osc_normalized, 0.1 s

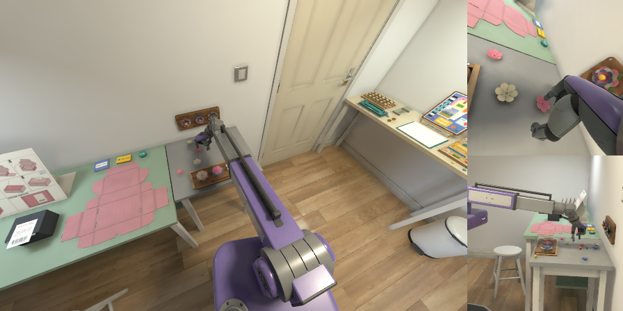R 744 257 61, -1 -1 -100, 41 91 -1, 30, tips 15 13 122, 15 82 123, 6 36 86, -8 31 78, -18 32 70. Base. Camera 32 160 816, 63 -10 -77, -15 -99 0

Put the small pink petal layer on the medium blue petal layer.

[0.064, 0.072, -0.042, 0.002, -0.001, -0.007, 0.34, 0.000, 0.000, 0.000, 0.000, 0.000, 0.000, 0.000, 0.000, 0.000, 0.000, 0.000, 0.000, 0.000, 0.000, 0.000, 0.000, 0.000, 0.000]
